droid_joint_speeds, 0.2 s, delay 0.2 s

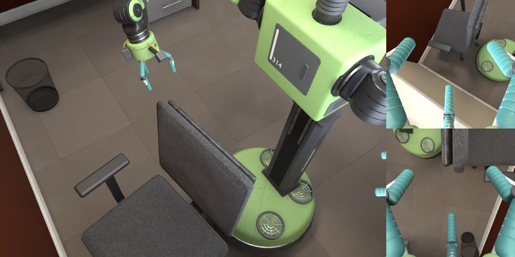R joints 112 76 -114 114 -67 79 -97, 381 -283 1059, -11 33 -94, 77 63 13, 102. L joints 102 127 -58 124 -36 90 -25, 236 359 1279, 50 -57 -65, -66 -74 14, 102. Torso joints 810. Camera 662 383 1856, -29 -46 -84, -84 54 -1

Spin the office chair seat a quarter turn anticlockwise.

done
